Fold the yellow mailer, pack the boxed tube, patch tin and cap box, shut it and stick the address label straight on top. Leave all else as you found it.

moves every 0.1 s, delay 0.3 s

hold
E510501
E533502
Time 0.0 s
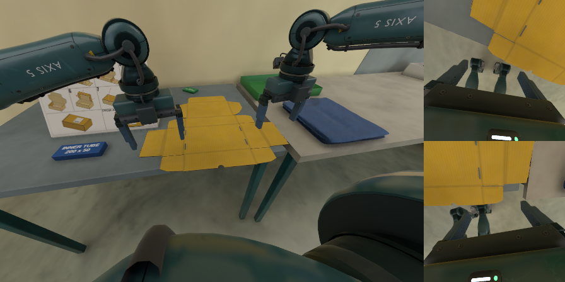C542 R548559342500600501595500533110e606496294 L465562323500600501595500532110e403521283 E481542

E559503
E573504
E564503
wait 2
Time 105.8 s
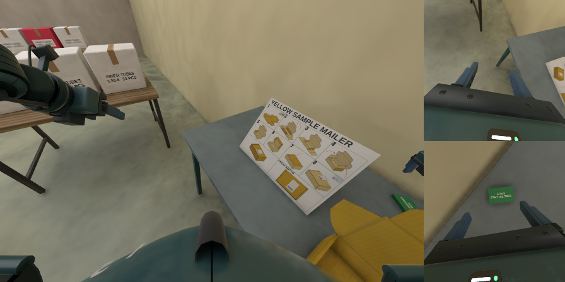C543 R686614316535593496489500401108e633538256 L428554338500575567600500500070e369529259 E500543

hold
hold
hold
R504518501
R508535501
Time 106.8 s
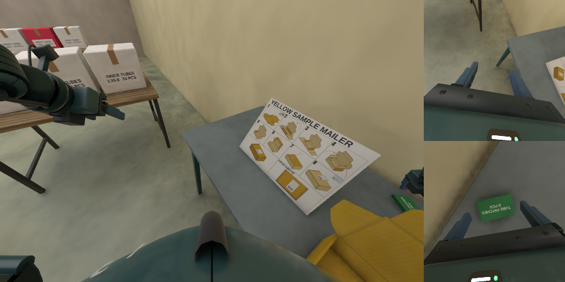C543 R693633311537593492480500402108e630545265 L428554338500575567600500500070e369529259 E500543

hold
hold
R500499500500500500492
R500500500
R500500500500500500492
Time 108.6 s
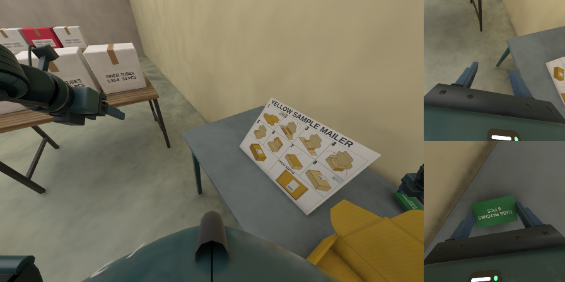C543 R694634312536593494484500401089e628549268 L428554338500575566600500500070e369529259 E500543

R466453515503478503500
R463454515503481502500
R461455515503482501500
R459456515503483501500
R458457514503484500500
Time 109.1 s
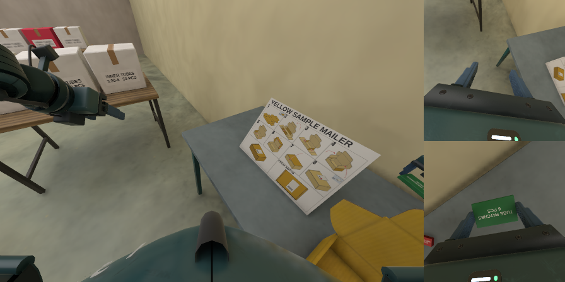C543 R679609318530595512523505403089e635538246 L428554338500575567600500500070e369529259 E500543

R456459513502485500500
R455460514503485500500
R453462514503485499500
R452464513503485499500
R451466512503484499500
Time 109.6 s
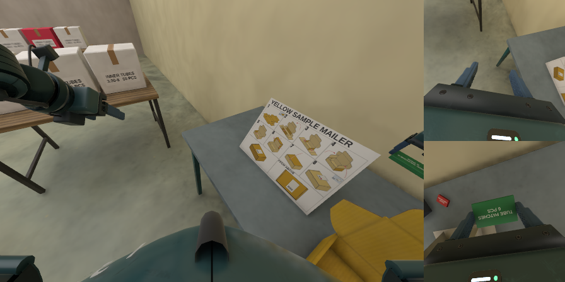C543 R657586326524594525550510414089e635539238 L428554338500575567600500500070e369529259 E500543

R450468512504484498500
R448470512504484498500
R446472511504484498500
R446475510505484497500
R445477508505484496500
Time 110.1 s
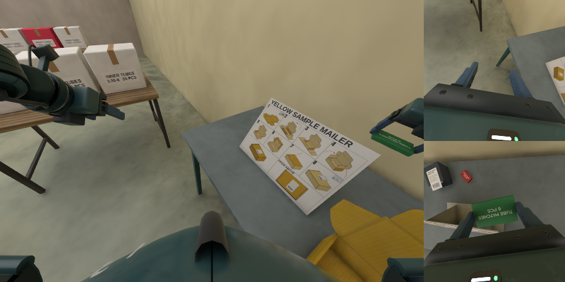C543 R632568332519591538572513432089e635537240 L428554338500575567600500500070e369529259 E500543

R443480508506483496500
R442484507506481495500
R441488506507480493500e496488519
R441492505509478492500e495486518
R444497504511476491500e496490514
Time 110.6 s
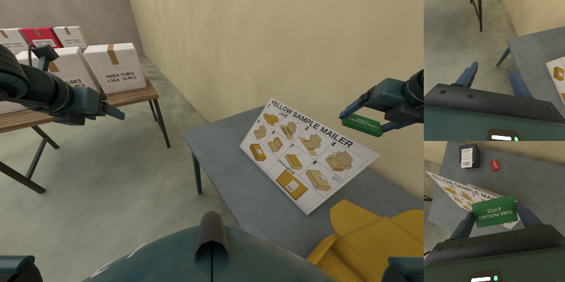C543 R599555337511585552591512461089e634533251 L428554338500575567600500500070e369529259 E500543

R450501502511476490500e496497514
R469502500507484493500e498499508
R488501500
hold
hold
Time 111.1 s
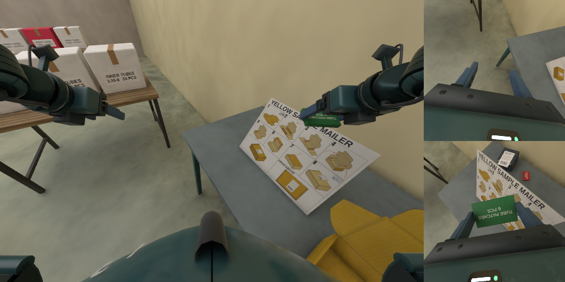C543 R573554338501574567600500499089e632528259 L428554338500575567600500500070e369529259 E500543

hold
hold
R501500500
R502500500
hold
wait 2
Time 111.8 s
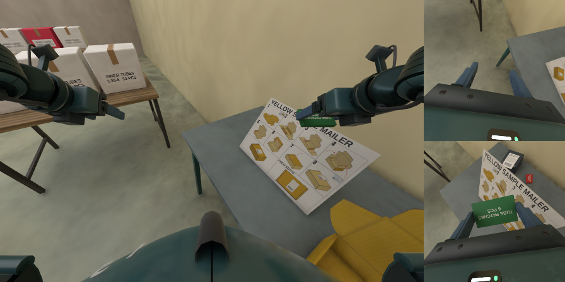C543 R573553338500574567600500500089e632528259 L428553338500575567600500500070e369529259 E500543

B500500499
B500501496
B499503492
B499505487
R499500500 B499506482
B499507477
B498509473
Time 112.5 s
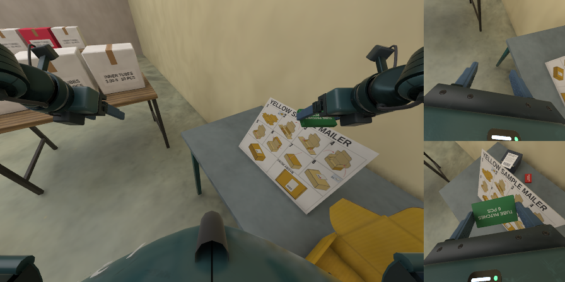C543 R573554338500574567600500500089e632528258 L428553338500575567600500500070e369529259 E500543

B498511469
B498512465
B498513460
B497515456
B497516452
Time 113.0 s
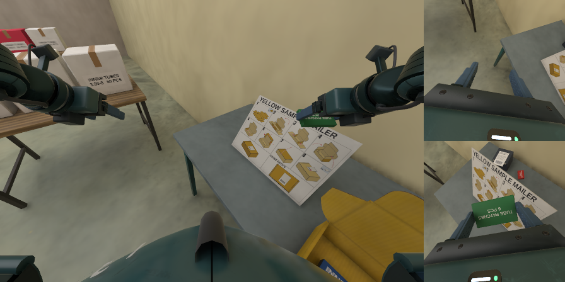C543 R573554338500574567600500500089e632528259 L428553338500575567600500500070e369529259 E500543

B497517449
B497518445
B497520441
B497521437
B497522434
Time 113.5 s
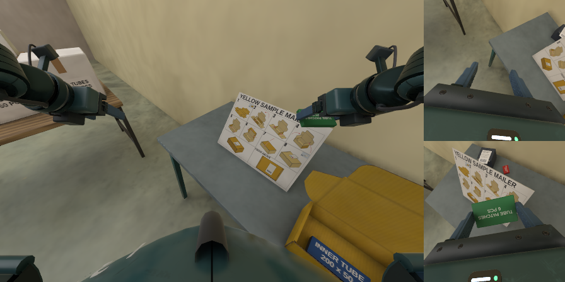C543 R573553338500574567600500500089e632528259 L428553338500575567600500500070e369529259 E500543

B497523432
B496525429
B496525426
B496526423
B497527420
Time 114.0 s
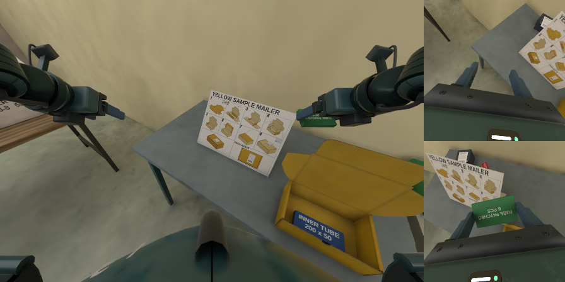C543 R573554338500574567600500500089e631528255 L428553338500575567600500500070e368529262 E500543

B497528418
B496528417
B496529415
B496529413
B496530412
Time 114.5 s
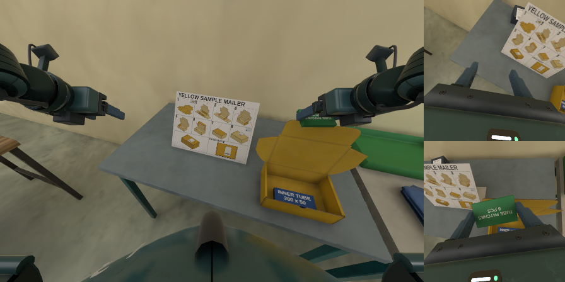C543 R573554338500574567600500500089e632528258 L428553338500575566600500500070e369529259 E500543

B496530412
B497530410
B497530409
B496531410
B496531410
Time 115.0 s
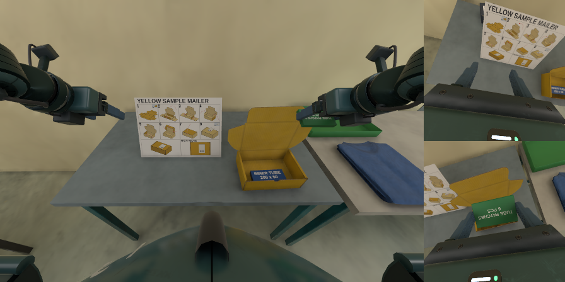C543 R573554338500574567600500500089e632528258 L428553338500575566600500500070e369529259 E500543

B496531410
B496530409
B496530410
B496530411
B496530413
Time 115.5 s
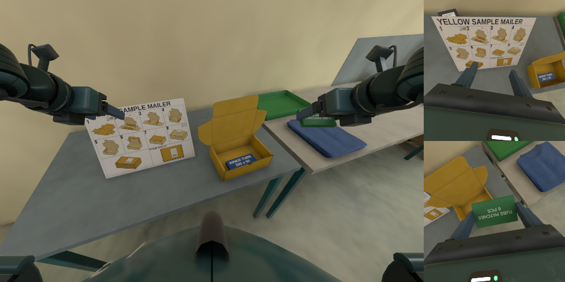C543 R573553338500574567600500500089e632528259 L428553338500575567600500500070e369529259 E500543

B496529414
B497528416
B497528417
B496527419
B496527421
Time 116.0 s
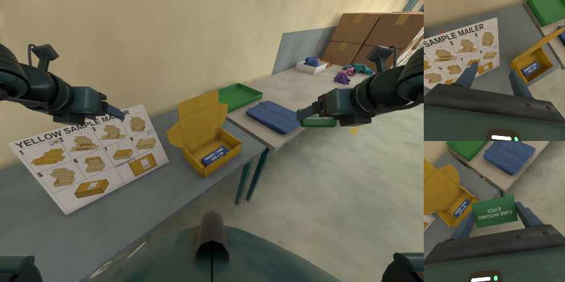C543 R573553338500574567600500500089e632528254 L428553338500575566600500500070e369529263 E500543

B496526424
B497525426
B497523429
B497523432
B496522435
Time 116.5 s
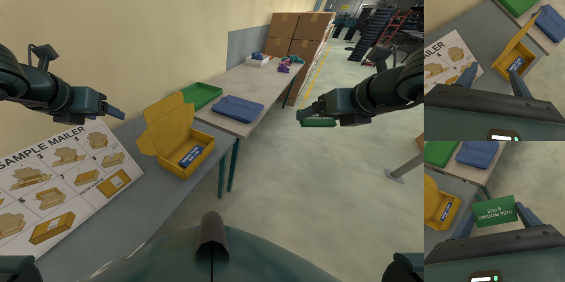C543 R573554338500574567600500500089e632528259 L428553338500575567600500500070e369529259 E500543

B497521439
B497519442
B497518446
B497517449
B497516453
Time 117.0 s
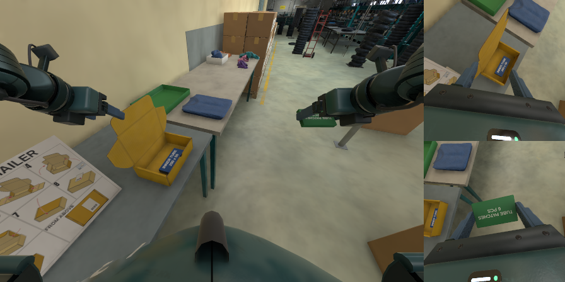C543 R573553338500574567600500500089e632528259 L428553338500575567600500500070e369529259 E500543

B498514458
B498513462
B498512466
B498510470
B498508474
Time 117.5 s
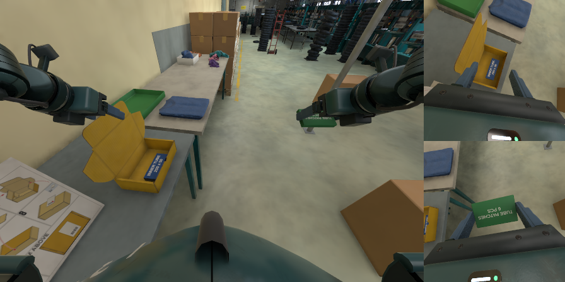C543 R573553338500574567600500500089e632528258 L428553338500575567600500500070e369529259 E500543

B499507479
B499506484
B499504488
B499502493
R501500500
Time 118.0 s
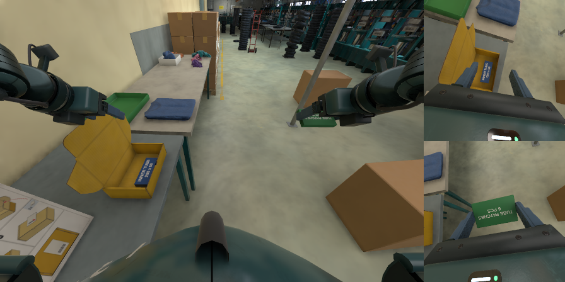C543 R573554338500574567600500500089e632528258 L428553338500575567600500500070e369529259 E500543

hold
hold
hold
L497499498499498499500
L483494492496490493500
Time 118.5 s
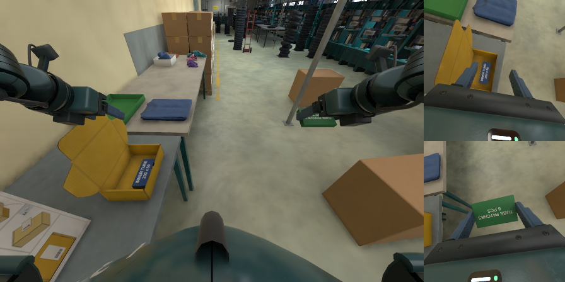C543 R573554338500574567600500500089e632528258 L428553338500575567600500500070e369529259 E500543

L467489484492481487500
L454488476491479486500
L447490473492482488503
L444493472494484491500
L444497471494485493500
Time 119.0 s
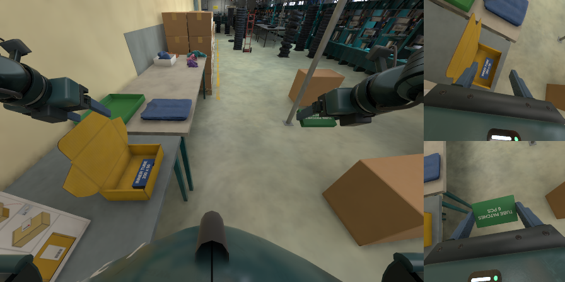C543 R573554338500574567600500500089e632528258 L418550333498580561598489519070e368530255 E500543

L444501471495486493500
L443504471495487494500
L443508472495488494500e504518469
L444511472495488495503e505517474
L445515473496487495500e506514474
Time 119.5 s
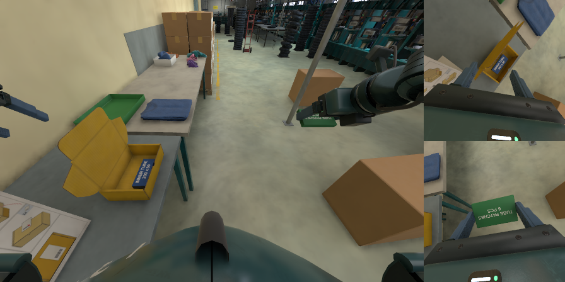C543 R573554338500574567600500500089e632528258 L389548319495586551586477546073e366538234 E500543

L446518472495486495500e506510477
L446520473495486495500e506510479
L447522474496486496504e505506485
L448526475495485496500e505504485
L450529475495483495500e504503489
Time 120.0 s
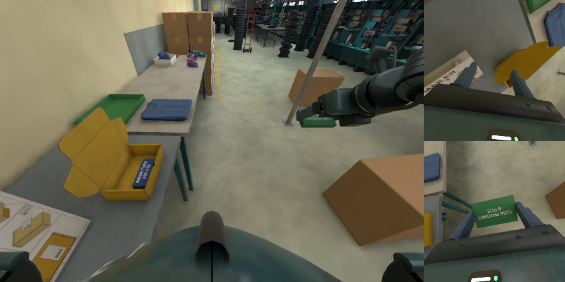C543 R573554338500574567600500500089e632528258 L357557303494591542568474568076e369547217 E500543

L452531476495480495500e502501494
L456531478494479495500e501499497
L472521486496486497500e500499500
hold
L499500500
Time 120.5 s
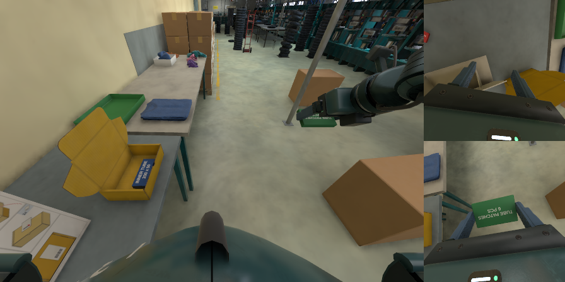C543 R573553338500574567600500500089e632528258 L334570291491594532544475586077e371548213 E500543

hold
hold
L500500501e500493497
Le500484494
L501500501e500480494
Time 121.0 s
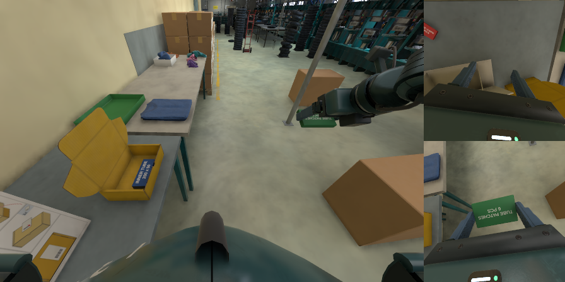C543 R573554338500574567600500500089e632528258 L329574288490595529536477590077e370548213 E500543

Le501482494
L500501501e501482495
Re500498499 Le501481496
Le502480496
Le502481497
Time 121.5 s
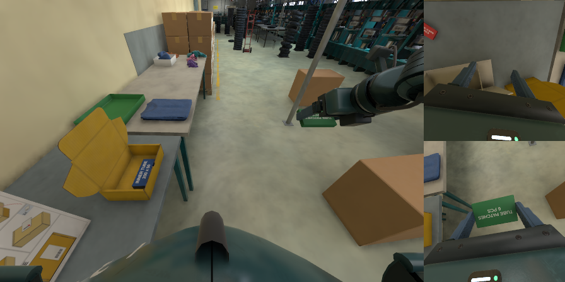C543 R573554338500574567600500500089e632529258 L329574288490595529536477590077e371541210 E500543

Le502480498
L500501500e503479498
Le503477500
Le504477500
Le504476502
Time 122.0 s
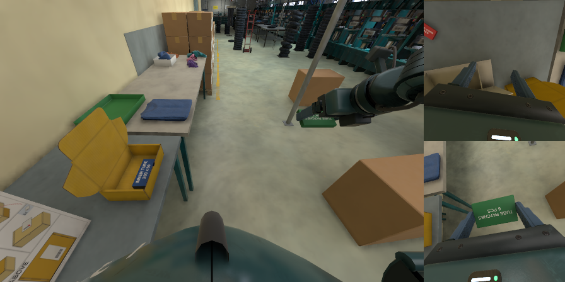C543 R573554338500574567600500500089e632528258 L329574288490595529536477590077e372531209 E500543

Le504477503
Le504478504
Le504482504
L500500500
hold
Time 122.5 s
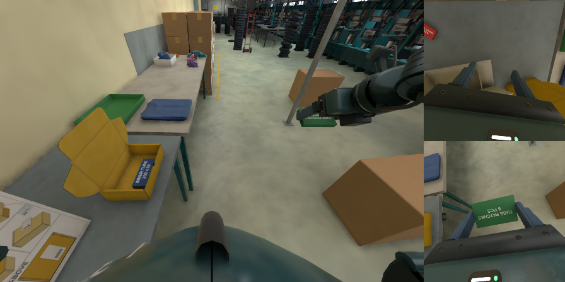C543 R573554338500574567600500500089e632528258 L329574288490595528536477590077e374517210 E500543

hold
hold
L494509491496488498500
L488518481492476497500
L481527471491473497500
L477531465492475499500
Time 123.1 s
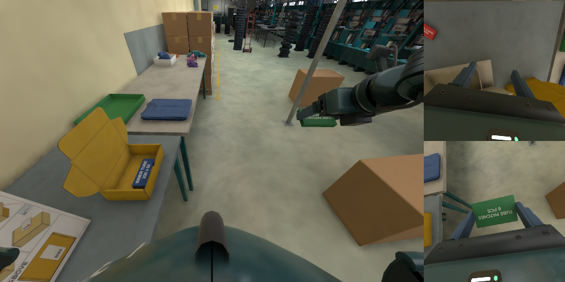C543 R573553338500574567600500500089e632528258 L329574288490595528535477591077e375513211 E500543

L475534461493478500500
L475534461494480500500
L475534462495482501500
L475534463495482501500
L475534462495482502500
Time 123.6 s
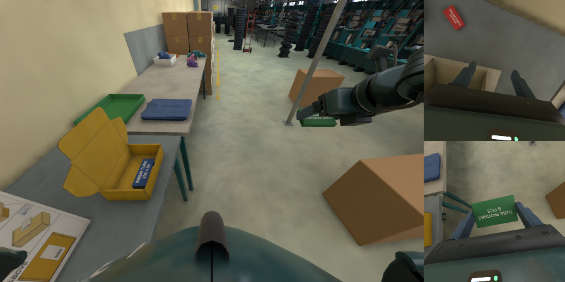C543 R573553338500574567600500500089e632528258 L318589271485598508491490599077e374513214 E500543

L475535462495482503500
L476535462495480504500
L476535463494478504500
L477534466493476505500
L481531471494475506500
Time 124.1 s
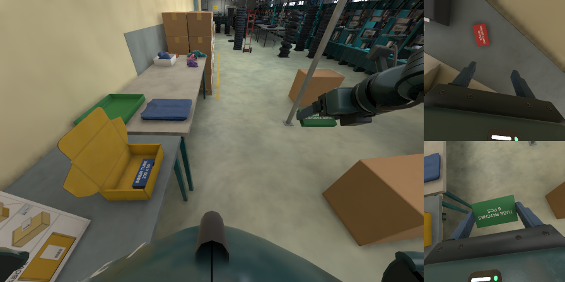C543 R573553338500574567600500500089e632528258 L305607251481598494459497591077e370519219 E500543

L489518483496483505500
L496506493
hold
hold
hold
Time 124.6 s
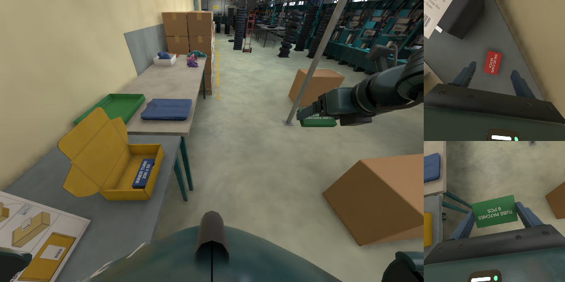C543 R573553338500574567600500500089e632528258 L296621237479595478429500570077e367528228 E500543

L500518498500502500500
L501535496500503500500
L501537498
L499527498
L499522498
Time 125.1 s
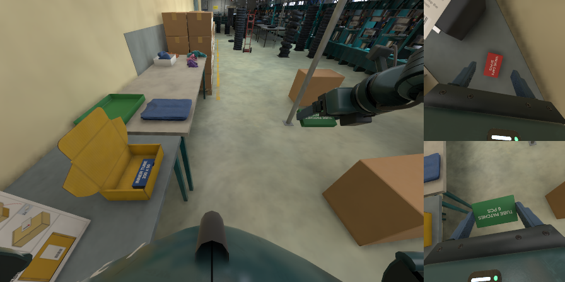C543 R573553338500574567600500500089e632528258 L296626236478595479430500572077e366529229 E500543

L499520499
L499513500
L499505500
hold
L500500500500501500492
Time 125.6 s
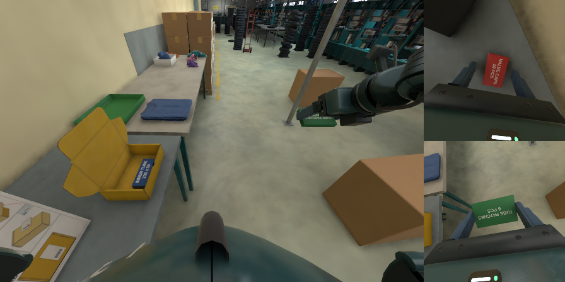C543 R573553338500574567600500500089e632528258 L296639235478595479431500572077e366540237 E500543

hold
L500500500500500500492
L500500500500500500492
L500500500500500500492
L500500500500500500492
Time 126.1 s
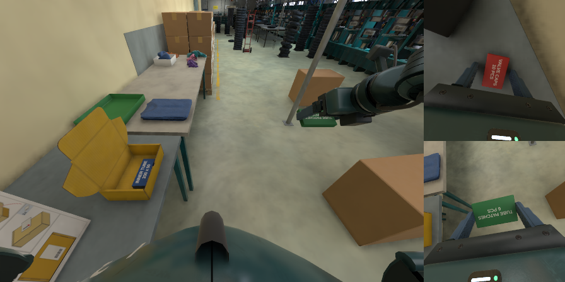C543 R573553338500574567600500500089e632528258 L295640235478595479432500573065e366541238 E500543

L500500500500500500492
L500500500500500500492
L500500500500500500492
L500500500500500500492
hold
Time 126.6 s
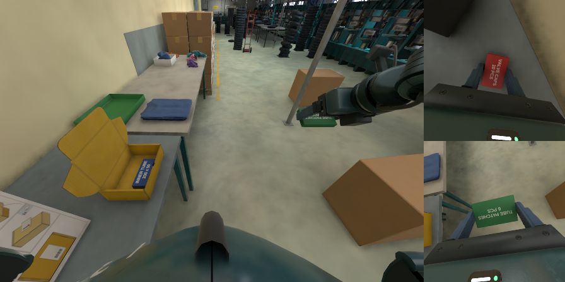C543 R573553338500574567600500500089e632528258 L295640235478595479431500573045e366541238 E500543

L500500500500500500492
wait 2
L501479501501503499500
L503458504502508498500
L511451514504515496500
L519458528505521495500e508467466
L523462536505522495500
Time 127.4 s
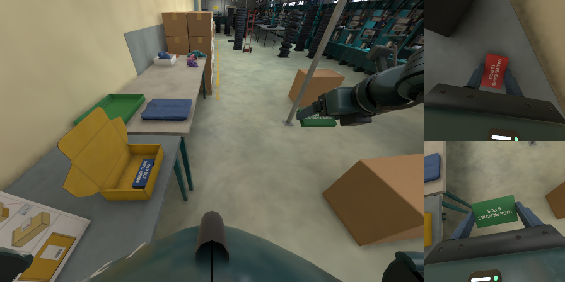C543 R573553338500574567600500500089e632528258 L296637235478595479433501574043e366538236 E500543

L524462538505520496500
L525461537505518496500
L525461537505516497500
L525462538504516498500
L525462538504516498500
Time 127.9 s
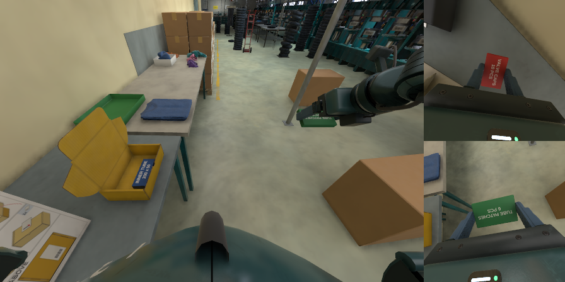C543 R573554338500574567600500500089e632528258 L305615249480598494460498592043e370521220 E500543

L525462537505517498500
L524461537506518498500
L524461538506520499500
L523462537507522500500
L520466533509525502500
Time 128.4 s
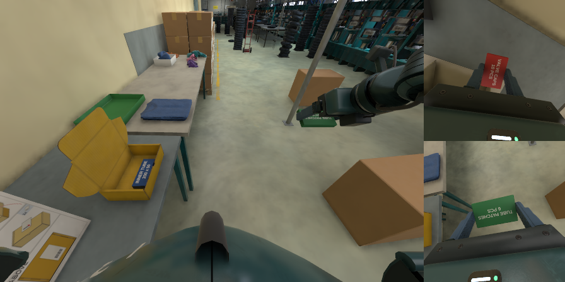C543 R573554338500574567600500500089e632528258 L318594269484598507489491599043e373513214 E500543

L515471527509526502500
L509482516506518502500
hold
L500500501501501500500
hold
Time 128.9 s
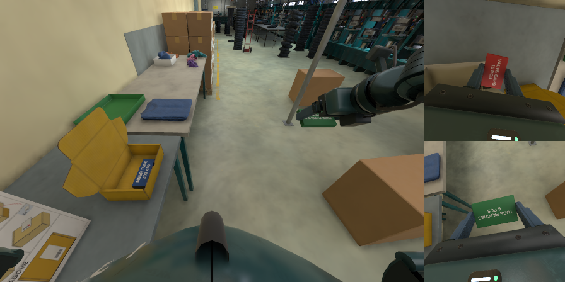C543 R573554338500574567600500500089e632528258 L328576287489596525530479593043e375512211 E500543

hold
Le499504499
Le497512498
Le496518496
L500500500e495523496
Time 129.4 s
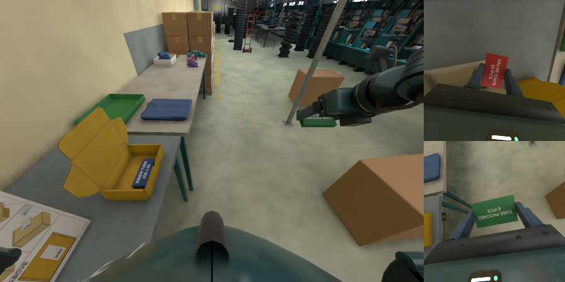C543 R573554338500574567600500500089e632528258 L329574288490595529536477590043e375514210 E500543

Le496523496
Le496524498
L500500500e496522500
Le497522500
L500499500e497520502
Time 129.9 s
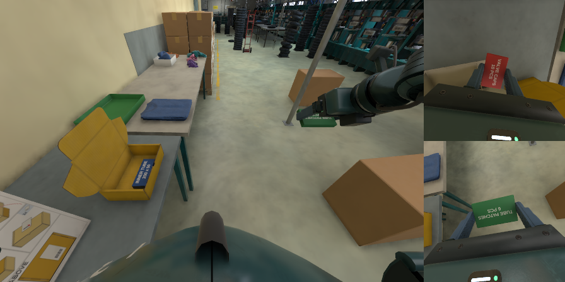C543 R573554338500574567600500500089e632528258 L329574288490595529536476590043e373525208 E500543

Le497521503
L500499499e497521503
Re500499500 Le498520504
Le499519504
L500500500e499519505
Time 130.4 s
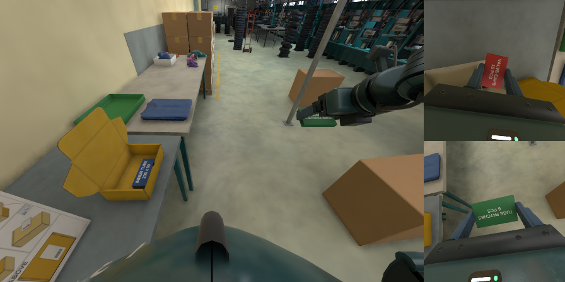C543 R573553338500574567600500500089e632528258 L329574288490595529536477590043e371533209 E500543

L499500500499500500500e499517506
Le499519508
L500500499e500519507
Le500515506
hold
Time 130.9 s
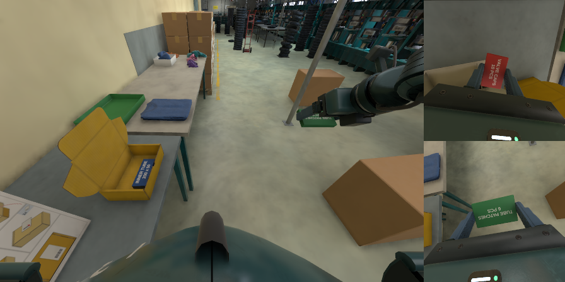C543 R573554338500574567600500500089e632528258 L329574288490595528536477590043e370546212 E500543

L500500500
hold
hold
L505493503504512503500
L513486506508524507500
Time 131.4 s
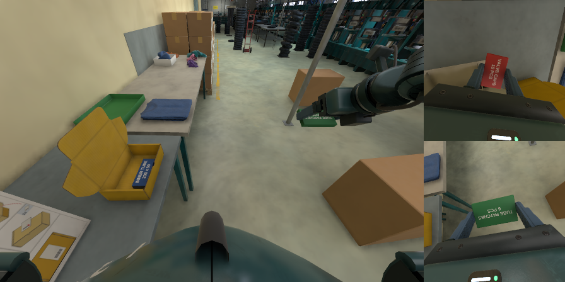C543 R573553338500574567600500500089e632528258 L329574288490596528536477591043e370549214 E500543

L527480511509528508500e504508493
L539477517508526508500e503509497
L546478522506522508500e501505500
L549481524505518507500e499502503
L550484526505515505500e497499507
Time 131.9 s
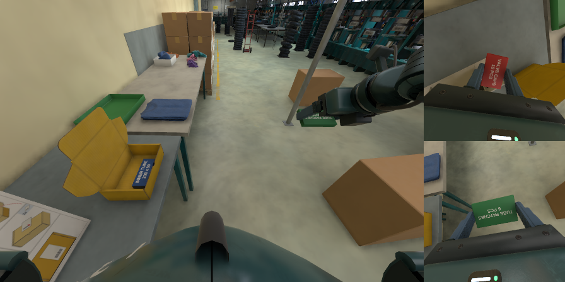C543 R573553338500574567600500500089e632528258 L340567293493591541567474569043e372552211 E500543

L550487526505513505500e496497510
L551489526504512505500e495494511
L552491526504511505500e494492515
L552492526504510505500e493490519
L551493526504510505500
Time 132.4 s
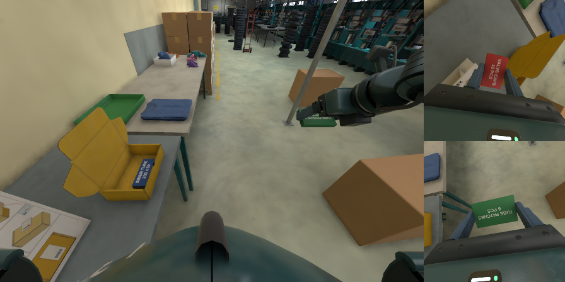C543 R573554338500574567600500500089e632528258 L363559305495586550585477548043e371552214 E500543

L551494527504510505500
L551495527504510505500
L552496527504510505500
L552497527504510506500
L552498527505511506500
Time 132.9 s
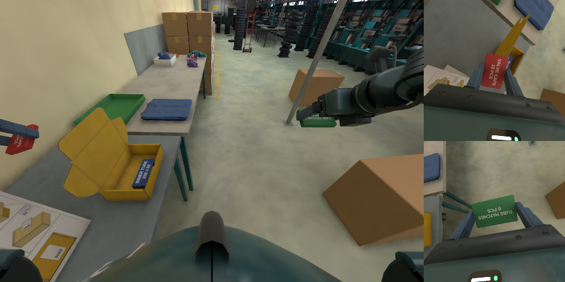C543 R573554338500574567600500500089e632528258 L390555319496582557594484530043e367545225 E500543

L551498527506512507500
L551498527506513508500
L549499525506512508500e510477545
L531500516504508505500
L511499505
